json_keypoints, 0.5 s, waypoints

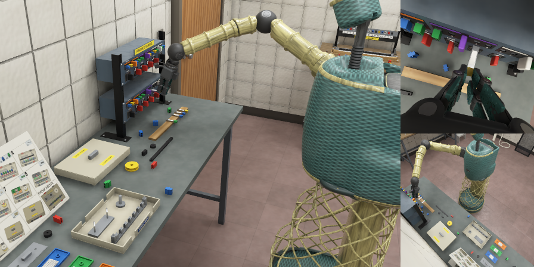R 956 -181 1051, 33 0 -94, 1 -100 0, 13. Base. Camera 83 1638 1851, 30 -83 -46, -93 -35 4
{"arm": {"points": [916.5, -181.3, 1164.3, 956.1, -164.6, 1051.1, 956.6, -197.1, 1051.1]}, "base": [0.0, 0.0, 0.000]}

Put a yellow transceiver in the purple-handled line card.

{"arm": {"points": [929.8, -180.6, 1164.5, 968.9, -171.0, 1051.0, 969.0, -191.0, 1051.1]}}
